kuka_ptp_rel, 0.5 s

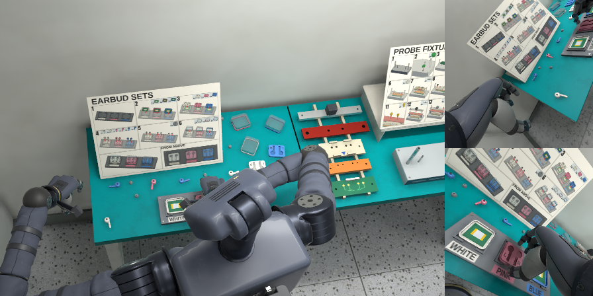R joints 51 33 -95 128 13 -101 105, 378 -86 47, -1 0 -100, 98 -21 -1, 33, tips 15 14 125, 15 79 125, 6 43 74, -10 40 65, -21 40 59. L joints 23 69 -31 110 80 -55 -16, 482 310 128, 0 -1 -100, -74 67 -1, 40, tips 15 -9 124, 15 -85 125, 6 -43 74, -10 -40 66, -21 -39 60. Torso joints 733. Base. Camera -299 273 1659, 44 -26 -86, -39 -92 7

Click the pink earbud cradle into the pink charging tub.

R: GRIP(11.4)
R: SET_thumb({thumb_x 0.0, thumb_y 9.0, thumb_z 0.1})
R: SET_index({index_x 0.1, index_y -9.9, index_z 0.2})
L: GRIP(40.5)
